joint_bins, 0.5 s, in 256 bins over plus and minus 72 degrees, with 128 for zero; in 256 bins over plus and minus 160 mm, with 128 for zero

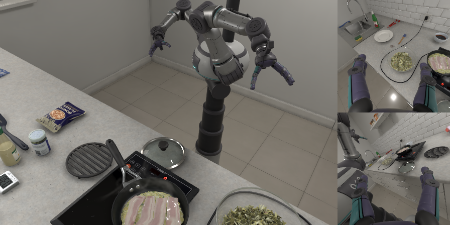R joints 140 67 29 126 24 -43 -2, 269 -92 258, 3 100 -7, 91 -5 -41, 83, tips 0 -50 96, 8 49 97, -8 49 97. L joints 148 -10 -120 116 68 -43 23, 27 506 423, 2 87 -50, 98 -12 -18, 83, tips 0 50 96, 8 -49 97, -8 -49 97. Torso joints 402. Camera 377 1081 797, -10 -78 -61, -99 12 1

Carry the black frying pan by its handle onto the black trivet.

130 128 128 128 128 128 130 255 128 128 128 128 128 128 128 128 128 128 129 126 125 126 126 130 255 128 128 128 128 128 128 128 128 128 96
